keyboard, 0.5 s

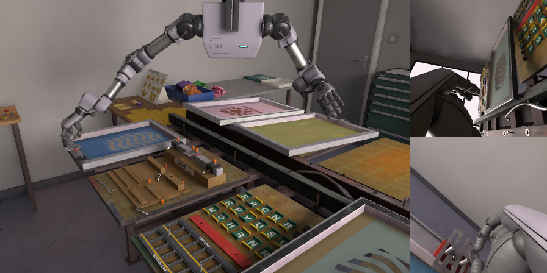R -670 599 1487, -9 99 5, -81 -5 -58, 4, tips 15 32 108, 22 57 110, 5 44 64, -12 42 57, -28 39 52. L 507 386 1216, 49 74 -47, 44 26 86, 96, tips 15 12 123, 26 -105 124, 5 -106 125, -16 -106 122, -40 -102 103. Base. Camera 668, 0 36 93, 100 0 0

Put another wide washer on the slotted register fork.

R> f9 x4 thumb 0 -1 1 index 0 -1 -2 middle 0 1 0
